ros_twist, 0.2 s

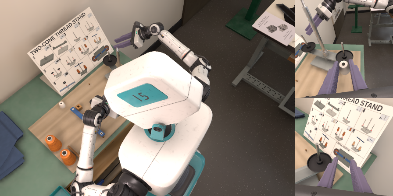R 596 -431 148, 74 40 -54, 48 -88 0, 35. L 372 -162 182, 9 -82 -57, -99 -11 0, 28. Base. Camera -78 318 1334, 25 -41 -88, -84 -54 1

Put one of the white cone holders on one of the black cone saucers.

right_twist: {linear: {x: 0.000, y: 0.000, z: 0.000}, angular: {x: 0.00, y: 0.00, z: 0.00}}
right_gripper: {position: 0.035}
left_twist: {linear: {x: 0.003, y: -0.102, z: 0.086}, angular: {x: 0.02, y: 0.02, z: 0.02}}
left_gripper: {position: 0.014}
cmd_vel: {linear: {x: 0.000, y: 0.000}, angular: {z: 0.00}}
